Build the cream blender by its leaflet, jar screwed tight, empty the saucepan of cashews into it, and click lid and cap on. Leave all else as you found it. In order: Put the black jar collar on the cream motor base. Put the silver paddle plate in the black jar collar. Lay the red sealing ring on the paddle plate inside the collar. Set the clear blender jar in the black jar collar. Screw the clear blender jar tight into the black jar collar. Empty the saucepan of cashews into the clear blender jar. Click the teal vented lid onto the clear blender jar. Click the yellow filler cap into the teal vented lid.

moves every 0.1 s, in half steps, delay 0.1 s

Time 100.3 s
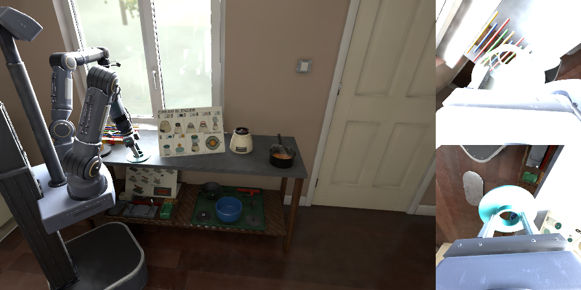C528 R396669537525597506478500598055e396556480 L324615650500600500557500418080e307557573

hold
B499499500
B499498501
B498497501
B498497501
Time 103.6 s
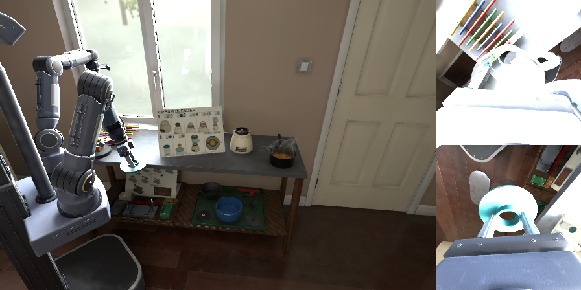C528 R396669514525597507473500596055e400556458 L318615623500600500561500421080e305557546

B498497501
B498498501
hold
B499499500
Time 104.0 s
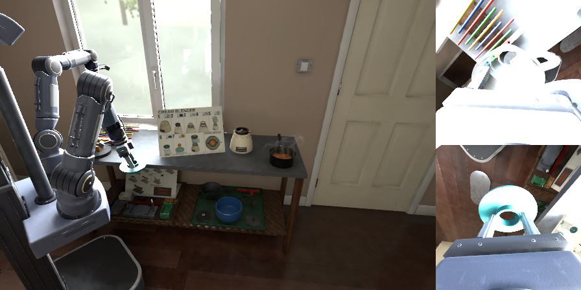C528 R396669513525597507472500596055e400556457 L317615622500600500561500421080e305557544

hold
hold
B499498501
B499497501
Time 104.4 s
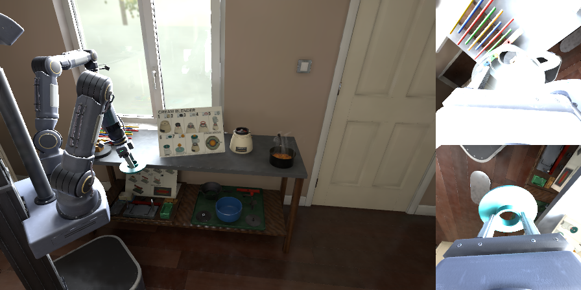C528 R396669512525597507472500596055e400556456 L317615621500600500561500421080e305557544

B498497501
B497497501
B497496502
B496495502
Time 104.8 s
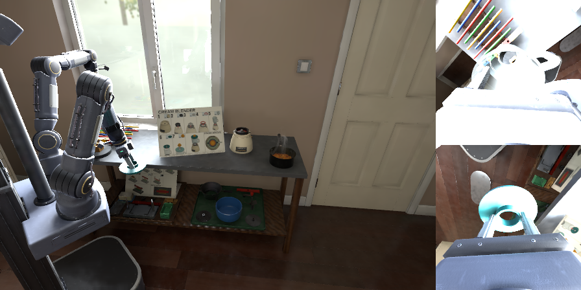C528 R396669511525597507472500596055e400556455 L317615620500600500562500421080e305557542

B496494502
B495493502
B495493503
B495493503
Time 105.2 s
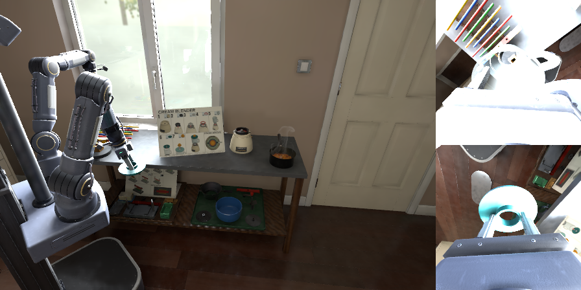C528 R396669508525597507471500596055e401556452 L316615616500600500562500422080e304557538

B495493503
B494492503
B494491503
B494490503
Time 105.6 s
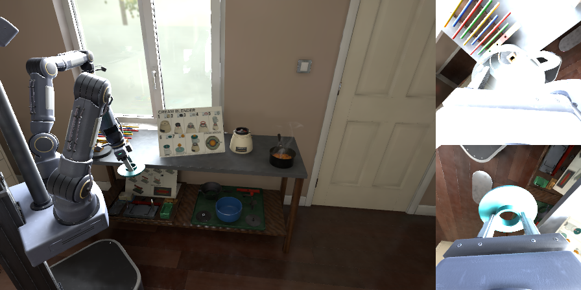C528 R396669505525597508470500596055e401556449 L315615612500600500563500422080e304557534

B494491503
B493491503
B493491503
B493491504
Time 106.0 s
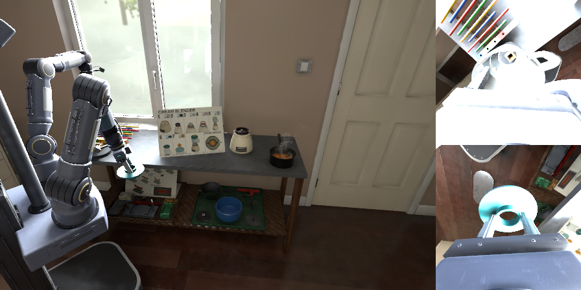C528 R396669501525597508470500595055e402556446 L315615608500600500563500423080e304557531

B494491504
B494491503
B494491503
B493491503
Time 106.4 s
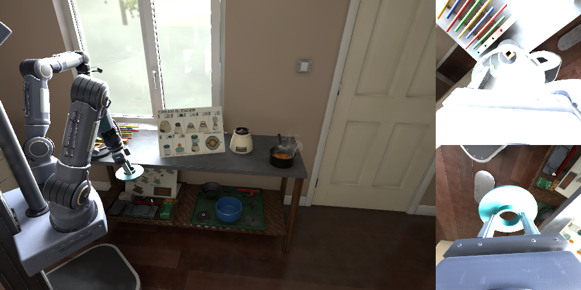C528 R397669497524597508469500595055e403556441 L314615603500600500564500423080e304557525

B494491503
B494492503
B495492503
B495493503
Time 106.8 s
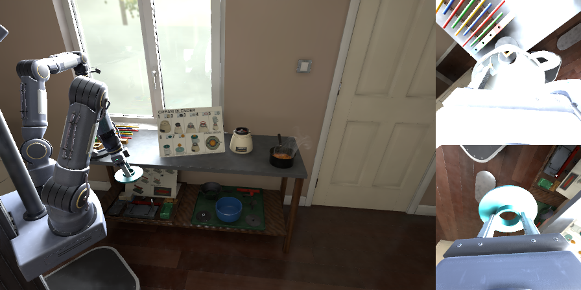C528 R397669494524597508468500595055e403556438 L313615599500600500565500424080e304557521

B495493502
B495494502
B496495502
B497495502
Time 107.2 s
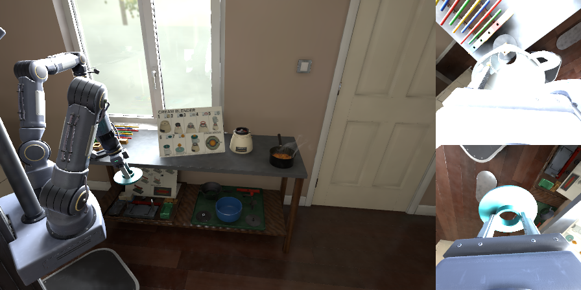C528 R397669490524597508467500594055e404556435 L313615595500600500565500424080e304557517

B497496501
B498496501
B498498501
hold
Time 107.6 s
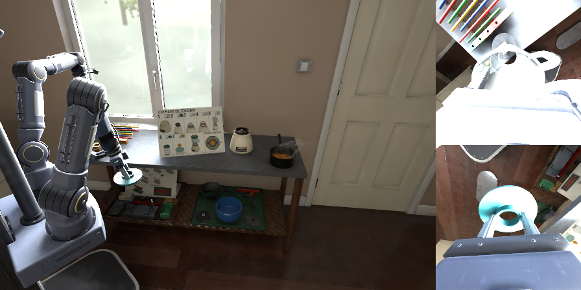C528 R397669489524597509467500594055e404556433 L313615593500600500566500425080e305557515

B499499500
hold
hold
B499499501
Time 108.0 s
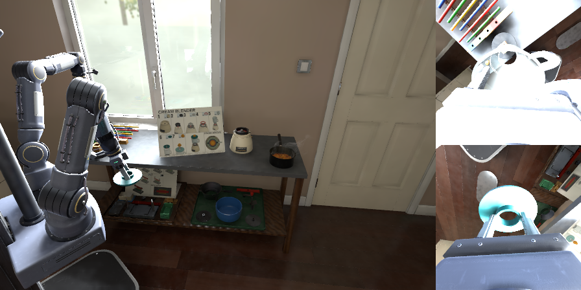C528 R397669489524597509467500594055e404556433 L313615593500600500566500425080e305557515

B498498501
B498497501
B498496501
B497495502
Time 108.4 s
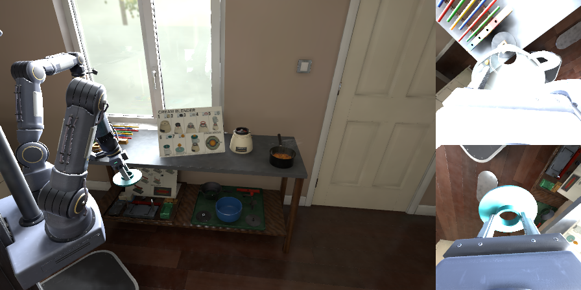C528 R397669488524597509467500594055e405556432 L312615592500600500566500425080e304557514

B496495502
B496495502
B496494502
B495493502
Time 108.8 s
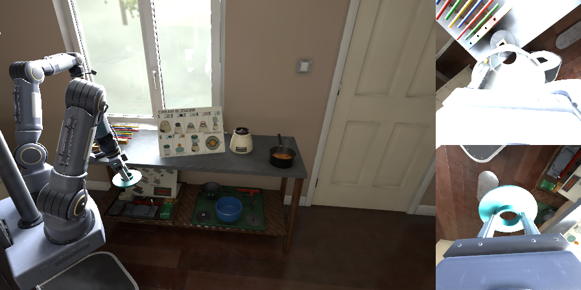C528 R397669486524597509466500594055e405556430 L312615589500600500566500425080e304557511

B495492503
B494492503
B494492503
B494492503
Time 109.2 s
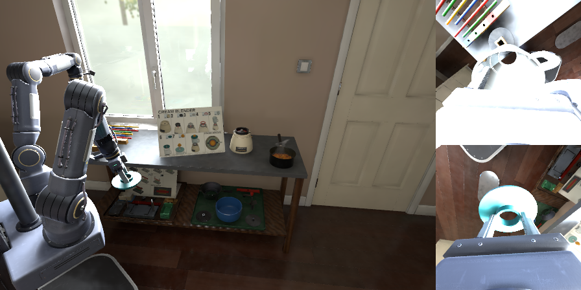C528 R398669482524597509465500594055e406556427 L312615585500600500567500426080e305557508

B494491503
B494491503
B494491503
B493491504
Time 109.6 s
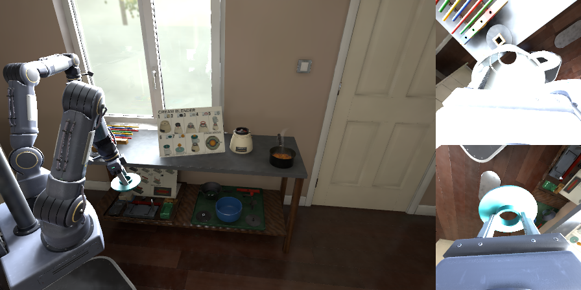C528 R398669479524597509465500593055e407556423 L311615581500600500568500426080e305557503

B493491504
B493491503
B494491503
B494491503
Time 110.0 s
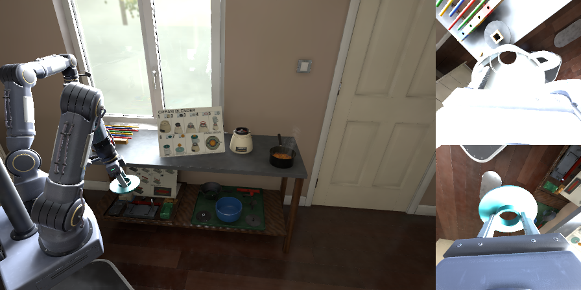C528 R399669474524597509463500593055e408556419 L310615575500600500568500427080e305557497

B494491503
B494491503
B494492503
B495493503
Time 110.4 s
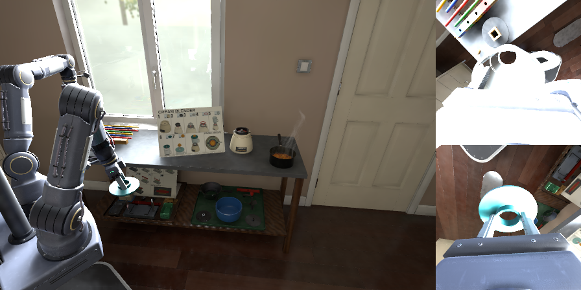C528 R399669471524597510463500593055e409556416 L310615571500600500569500428080e305557494

B495493503
B495493502
B495494502
B496495502
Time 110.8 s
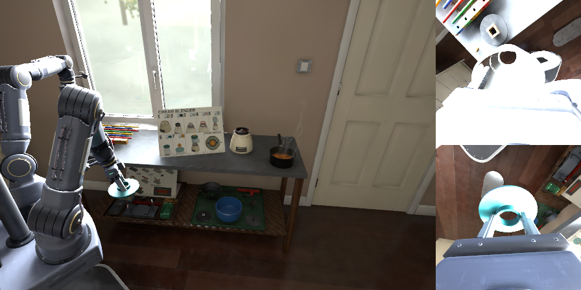C528 R400669468524597510462500593055e410556413 L310615568500600500569500428080e306557490

B497495502
B498496501
B498496501
B498497501
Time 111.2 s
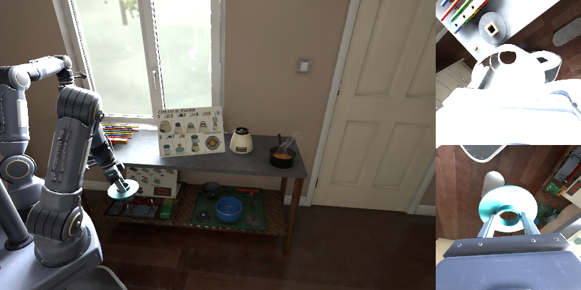C528 R400669466524597510462500592055e410556411 L310615565500600500570500428080e306557487

hold
hold
B499500500
B499499501
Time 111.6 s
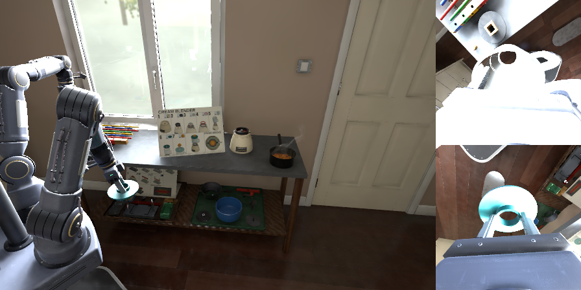C528 R400669465524597510462500592055e410556410 L310615565500600500570500429080e306557486

B498498501
B498496501
B497495501
B496494502
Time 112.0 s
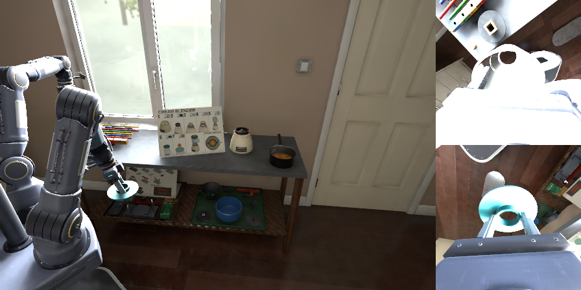C528 R400669464524597510461500592055e411556409 L309615563500600500570500429080e306557485

B495494503
B495493503
B494492503
B494491503
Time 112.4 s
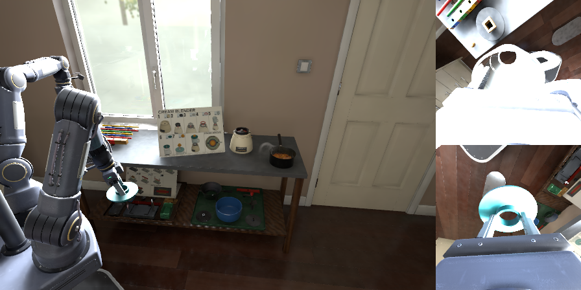C528 R401669461524597510460500592055e412556406 L309615559500600500571500429080e306557481

B494491503
B494491503
B494491503
B494491503
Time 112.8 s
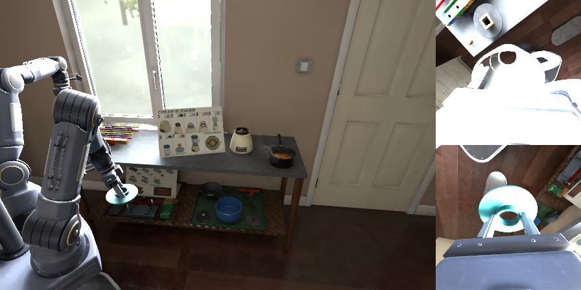C528 R401669458524597510460500592055e412556403 L309615555500600500571500430080e307557477

B494492503
B494493503
B495493503
B496494502
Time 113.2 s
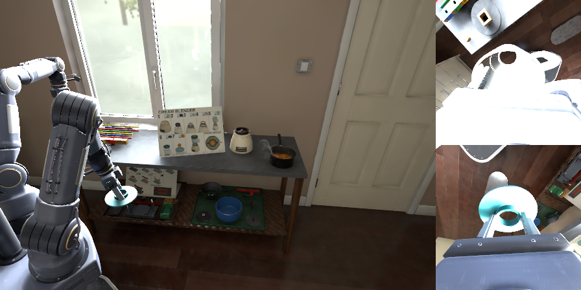C528 R402669454523597511459500591055e413556400 L309615551500600500572500430080e307557473

B497495502
B497497501
B498498501
hold
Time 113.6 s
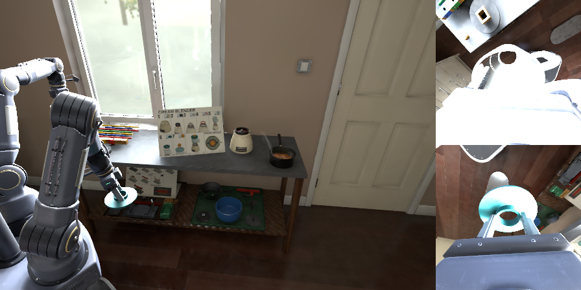C528 R402669452523597511459500591055e414556398 L309615549500600500572500431080e307557470

hold
B500499500
B500498500
B500497501
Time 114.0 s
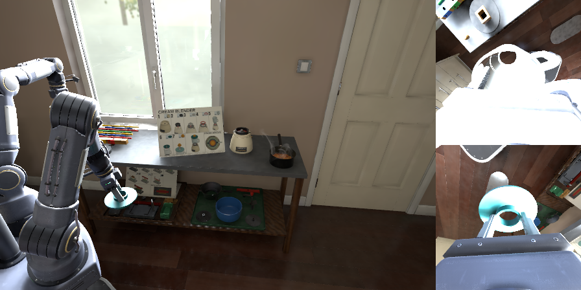C528 R402669452523597511459500591055e414556397 L308615549500600500572500431080e307557470

B500497501
B500496501
B500496501
B500495501
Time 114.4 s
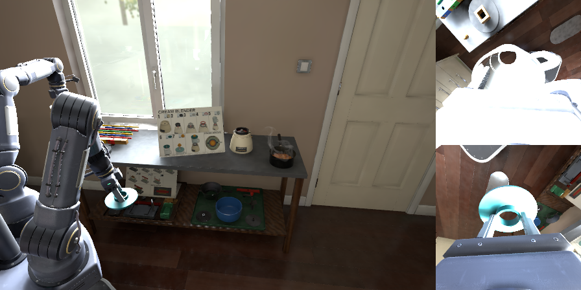C528 R403669451523597511458500591055e416556396 L309615547500600500572500431080e308557469

B500495501
B500494502
B500493502
B499492502
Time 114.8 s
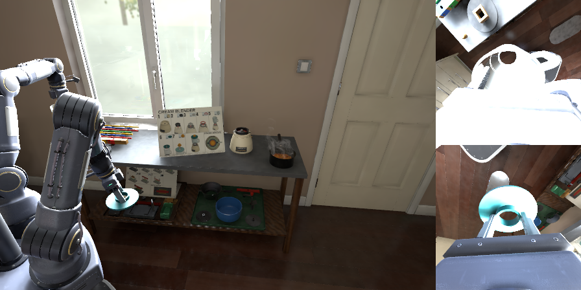C528 R405669450523597511458500591055e417556396 L310615546500600500573500431080e310557468

B499492502
B500492502
B500491502
B500491503
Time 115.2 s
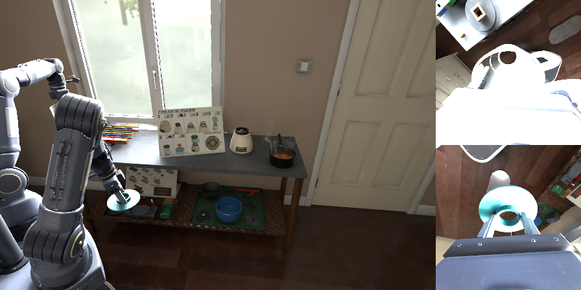C528 R407669448523597511457500590055e419556394 L312615544500600500573500432080e311557465

B500490503
B500490503
B499490503
B499490503
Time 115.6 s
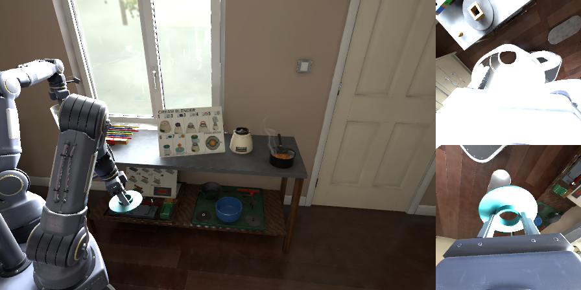C528 R409669446523597511457500590055e422556392 L314615541500600500574500432080e314557463

B500489503
B500489503
B500489503
B500488503
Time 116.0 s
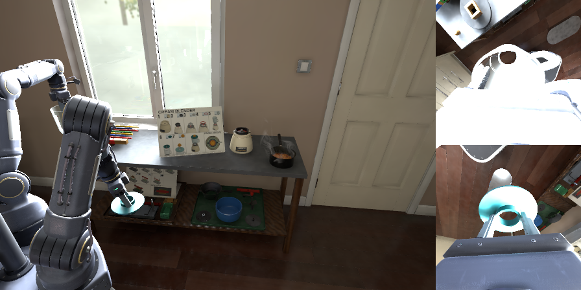C528 R412669444523597511456500590055e426556390 L316615538500600500574500433080e317557459

B500488503
B500488503
B499489503
B499489503
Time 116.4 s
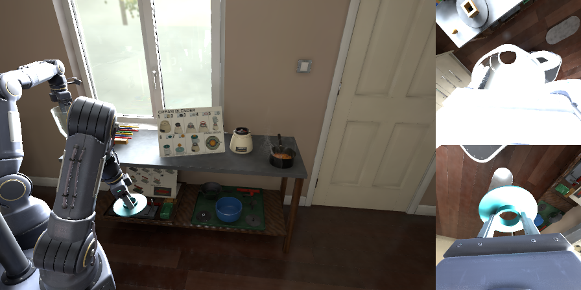C528 R416669441523597512455500589055e430556387 L319615534500600500575500434080e321557455

B500489503
B500488503
B500488503
B500489503
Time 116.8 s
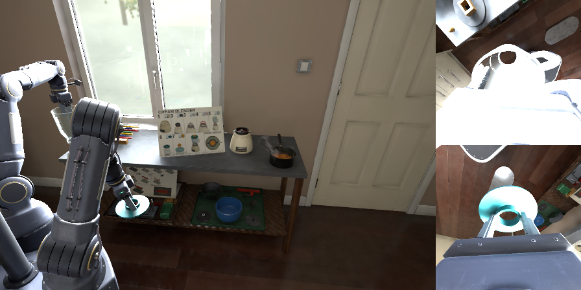C528 R419669439523597512454500589055e434556385 L321615531500600500575500434080e324557452

B500489503
B499490503
B499490503
B500490503
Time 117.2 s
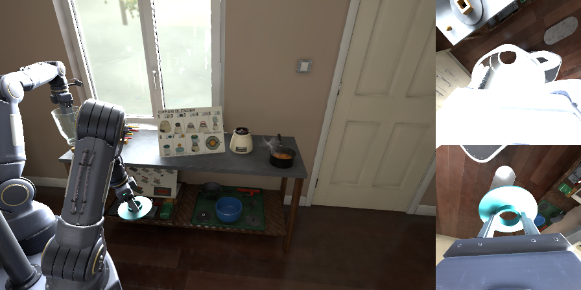C528 R422669437523597512454500589055e436556383 L323615528500600500576500435080e326557450

B500491503
B500491502
B500492502
B500492502
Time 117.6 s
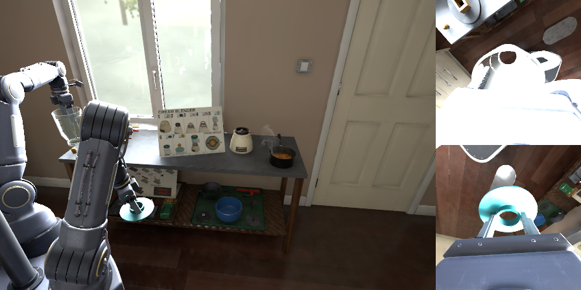C528 R424669435523597512453500588055e439556381 L325615526500600500576500436080e328557447

B500493502
B500493502
B500493502
B499494502
